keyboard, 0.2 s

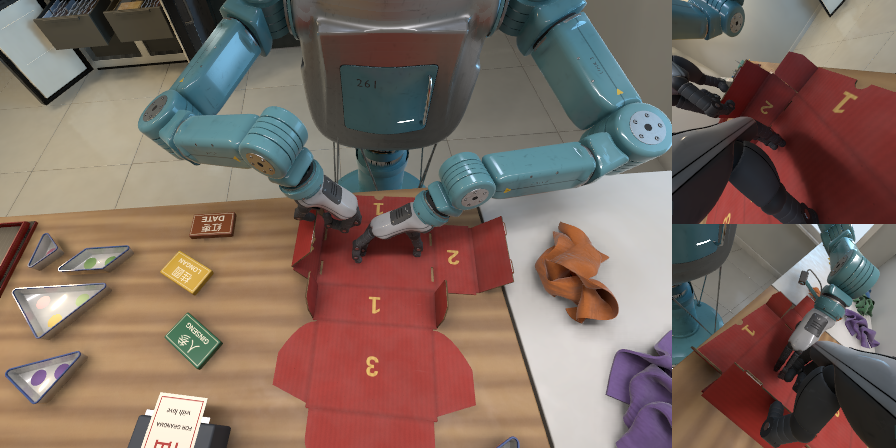R -58 524 329, -30 95 3, 95 30 -9, 22, tips 18 19 106, 17 69 108, 6 44 74. L 61 617 317, -3 98 -19, 100 3 -1, 96, tips 16 10 122, 21 -98 126, 4 -106 126. Base. Camera 633, -6 84 53, 100 7 0

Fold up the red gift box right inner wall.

R> x2 thumb -1 1 1 L> x14
